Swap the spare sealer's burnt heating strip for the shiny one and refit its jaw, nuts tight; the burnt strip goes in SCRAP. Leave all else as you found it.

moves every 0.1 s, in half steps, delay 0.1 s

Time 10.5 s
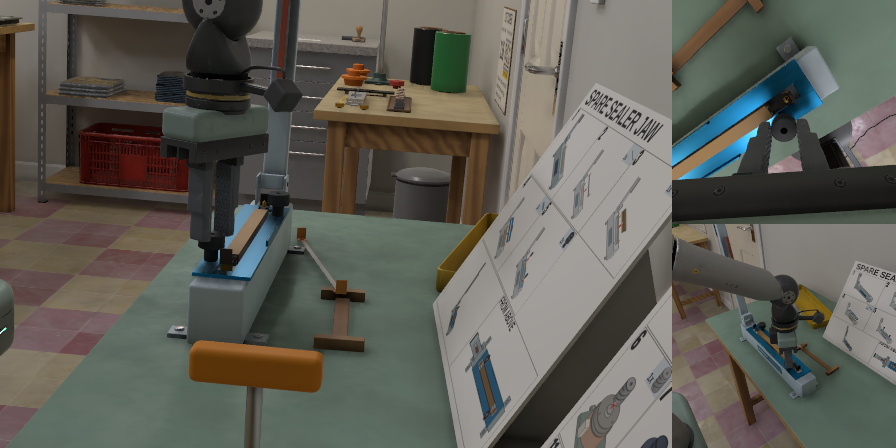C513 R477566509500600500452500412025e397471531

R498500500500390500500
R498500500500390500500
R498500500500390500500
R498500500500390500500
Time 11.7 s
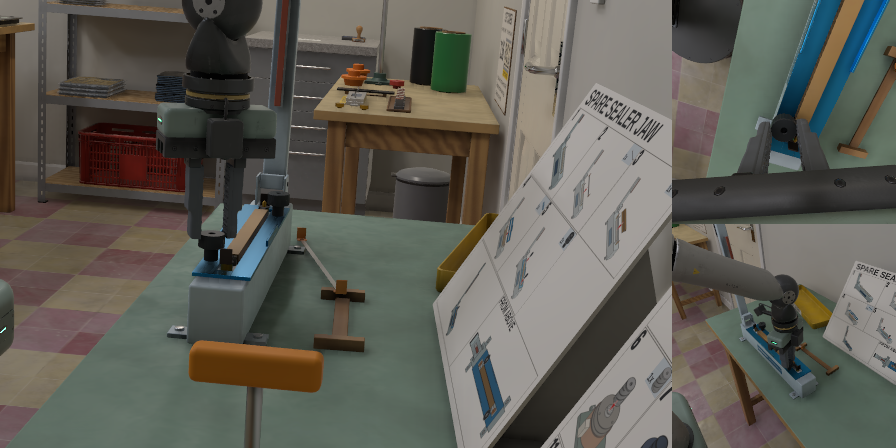C513 R476566509500600500585500552025e396471530

R500500500500436500500
R500500500500476500500
hold
hold
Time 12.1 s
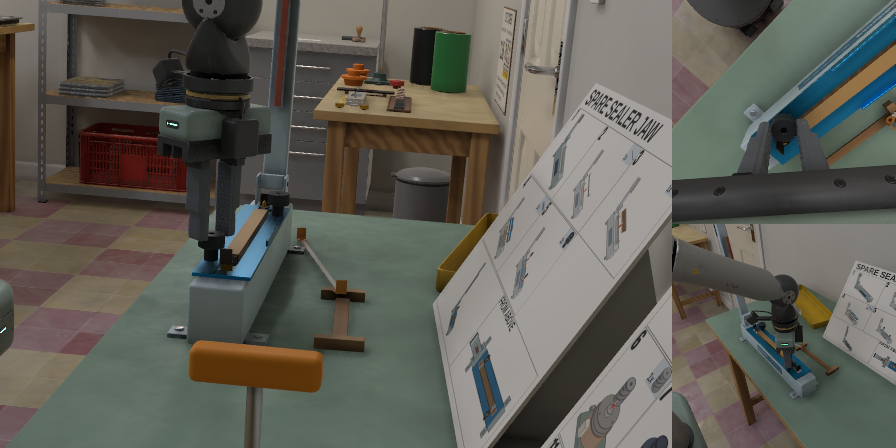C513 R476566509500600500566500575025e396471529

R500500500500500500510
R500500500500500500506
hold
hold
hold
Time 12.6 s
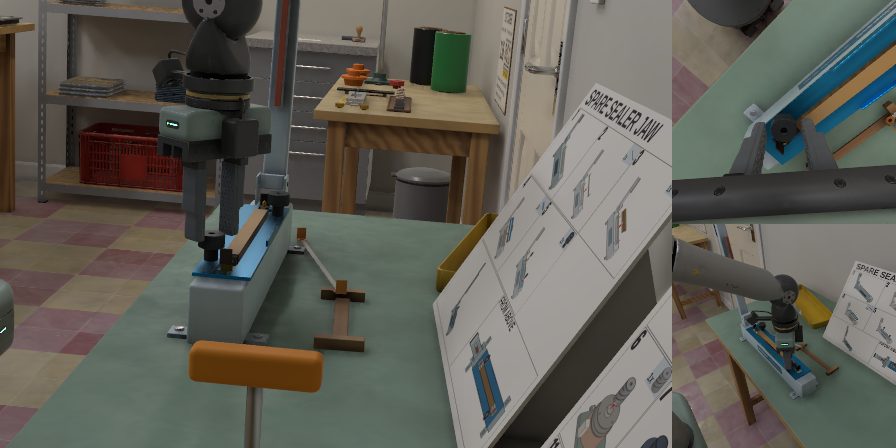C513 R476566509500600500566500575035e396471529

hold
hold
hold
R500500500500508500500
R500500500500548500500
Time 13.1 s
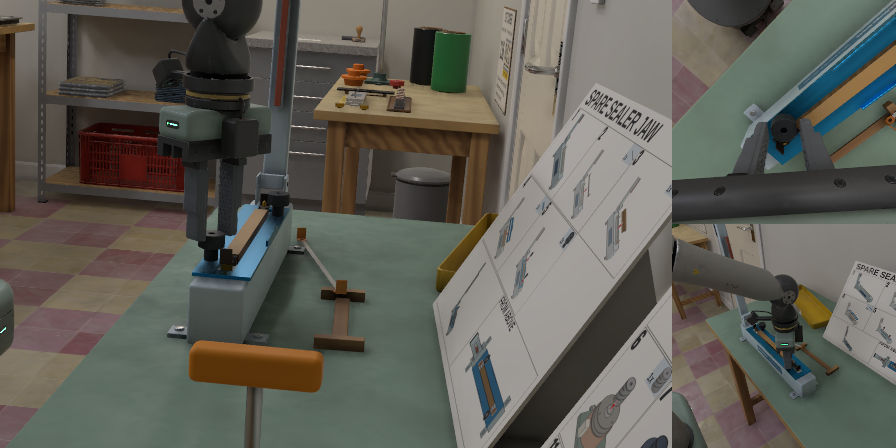C513 R476566509500600500567500574031e396471529

R500500500500588500500
R500500500500606500500
R500500500500610500500
R500500500500610500500
